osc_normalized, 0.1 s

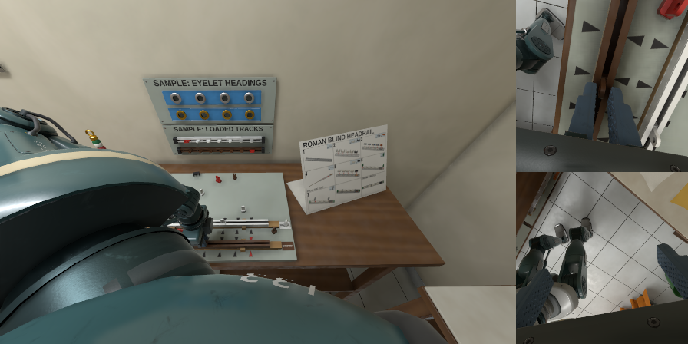R 267 -329 492, 0 -1 -100, 0 -100 1, 110. L 177 356 70, 1 1 -100, 76 65 1, 14. Base. Head 40 43. Camera 93 53 616, 56 47 -68, 64 -77 0

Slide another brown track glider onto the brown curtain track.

[0.000, 0.000, 0.000, 0.000, 0.000, 0.000, -1.00, 0.021, 0.099, 0.032, 0.000, 0.001, 0.084, 0.69, 0.000, 0.000, 0.000, 0.000, 0.000]
